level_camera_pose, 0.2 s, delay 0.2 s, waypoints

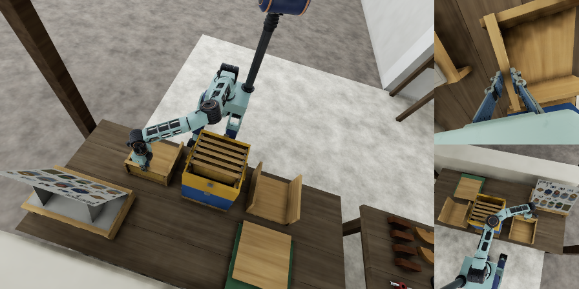R -235 1104 533, 0 100 0, 28 0 96, 21. Base. Camera 1228, 12 83 54, 99 -15 0
R441776383500600500528500596021 B500500500

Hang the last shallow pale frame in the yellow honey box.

R441762383499600499528501596000
